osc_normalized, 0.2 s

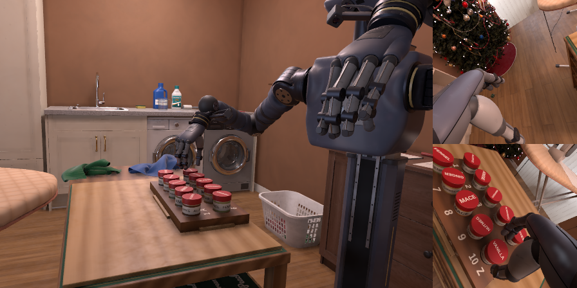R 347 -406 101, 0 1 -100, 97 23 0, 57, tips 15 11 124, 24 83 125, 6 82 125, -10 41 66, -21 40 59. L 545 225 302, 0 0 -100, -100 0 0, 96, tips 15 12 123, 21 -106 124, 4 -106 125, -13 -107 122, -28 -104 102. Base. Camera 956 428 334, -64 -75 -16, -76 65 4

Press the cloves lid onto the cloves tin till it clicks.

[0.022, -0.006, 0.012, 0.000, 0.000, 0.007, 0.16, 0.000, 0.062, 0.000, 0.000, -0.066, 0.000, 0.005, -0.070, 0.000, 0.000, 0.000, 0.000, 0.000, 0.000, 0.000, 0.000, 0.000, 0.000, 0.000, 0.000, 0.000, -1.00, 0.000, 0.000, 0.000, 0.000, 0.000, 0.000, 0.000, 0.000, 0.000, 0.000, 0.000, 0.000, 0.000, 0.000, 0.000, 0.000, 0.000, 0.000]
